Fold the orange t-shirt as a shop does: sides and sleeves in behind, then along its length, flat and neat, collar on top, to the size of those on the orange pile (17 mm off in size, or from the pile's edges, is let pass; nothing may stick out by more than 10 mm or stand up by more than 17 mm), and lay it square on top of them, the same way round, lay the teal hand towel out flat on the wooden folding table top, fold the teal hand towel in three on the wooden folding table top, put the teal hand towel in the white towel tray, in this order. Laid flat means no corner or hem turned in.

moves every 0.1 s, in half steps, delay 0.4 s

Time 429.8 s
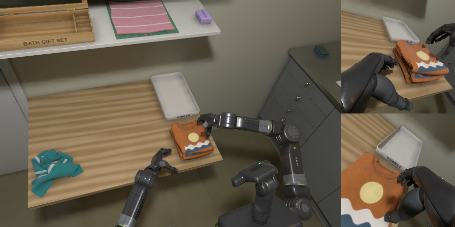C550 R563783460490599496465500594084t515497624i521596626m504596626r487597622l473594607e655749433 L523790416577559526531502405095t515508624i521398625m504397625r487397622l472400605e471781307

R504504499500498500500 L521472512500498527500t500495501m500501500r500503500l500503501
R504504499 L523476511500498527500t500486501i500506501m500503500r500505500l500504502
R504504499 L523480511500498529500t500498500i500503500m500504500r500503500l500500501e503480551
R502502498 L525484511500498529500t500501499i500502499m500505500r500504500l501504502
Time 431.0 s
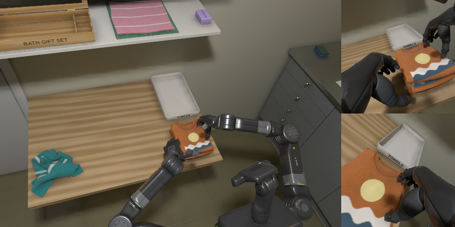C550 R563787460491599496464500593083t515498624i521596626m504596626r487597622l473594607e655750434 L531780423538588528531517406069t515495625i521411626m504412625r488411622l472410609e473773333

R502502500 L526500515499496523500i500504500r500504500
R502502498 L521504514498494521500t500496500i500503500m500504500r500504500l500503500
R502502498 L517512513500494518500t500496500
R502502498 L515520511501496516500t500496500i500502500l500502500
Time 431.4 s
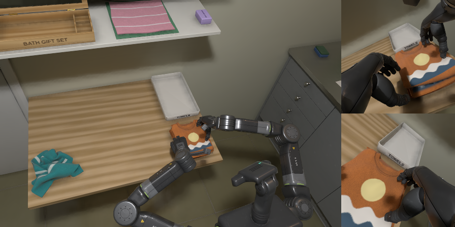C550 R563788460491599496464500593083t515498624i521596626m504596626r487597622l473594607e655751434 L537781427518594529531522408058t515491625i521418625m504418625r488417622l473416610e477769345

R502502500 L514528509503498514500t500498500
L511524506502498510500t500491499i500506499m500503499
L507514503t500498500i500501500m500501500
R502498498 Li500499500m500499500
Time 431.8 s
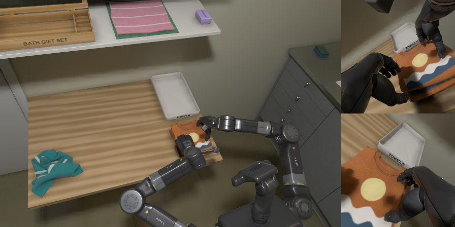C550 R563789460491599496464500593083t515498624i521596626m504596626r487597622l473594607e656751434 L540782430503596528531526408049t515487625i521422625m504423625r488422622l473420610e481766354

hold
hold
Rt500499500 Lm500501500r500501500
R502500498 L502502498
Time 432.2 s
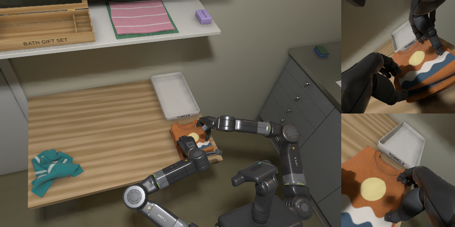C550 R563789460491599496464500593083t515498624i521596626m504596626r487597622l473594607e656752434 L542787432496596529530529409040t516480624i521426625m504425625r488422622l473421610e483767358

R502502498 L500506498
R500504498 L500510498
R500504500 L502510498e499500496
R500504498 L502510498e500500498
R502502498 L502508498m500499500
R502504498 L502510498
